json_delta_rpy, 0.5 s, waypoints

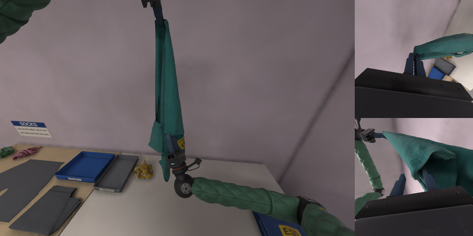R 592 84 615, 58 34 74, 82 -25 -52, 45. L 661 122 1055, 78 -1 -62, -62 1 -78, 4. Base. Head 6 26. Camera 155 10 929, 89 9 -44, 10 -99 0

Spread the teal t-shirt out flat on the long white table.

{"right": {"position": {"x": 3.8, "y": 6.9, "z": 21.7}, "rotation": {"roll": -0.1, "pitch": 0.1, "yaw": 0.0}}, "left": {"position": {"x": 1.0, "y": 0.6, "z": -0.2}, "rotation": {"roll": 0.1, "pitch": -0.1, "yaw": 0.0}, "grip": 0.00}, "base": {"forward": 0.0, "left": 0.1, "turn_left": 0.0}}
